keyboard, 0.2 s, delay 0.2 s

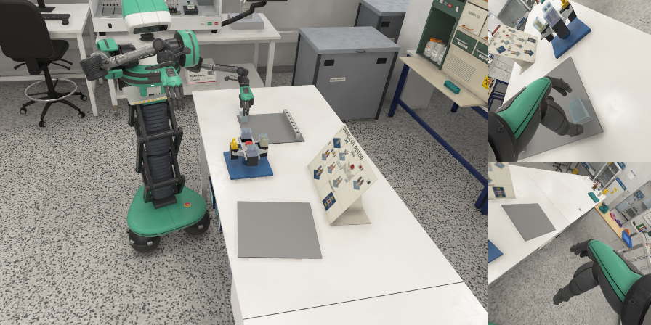R -238 791 1423, 0 100 0, 46 0 -89, 96, tips 15 -12 123, 21 106 124, 4 106 125, -13 107 122, -28 104 102. L 55 1166 2017, 0 100 0, -27 0 96, 76, tips 15 -1 124, 24 -92 125, 6 -92 126, -10 -40 66, -21 -39 60. Base. Camera 1245, 3 61 79, 100 -5 0

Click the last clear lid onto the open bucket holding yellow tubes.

L> f13 w1 x10 thumb 0 -5 0 index -1 6 0 middle 0 5 0
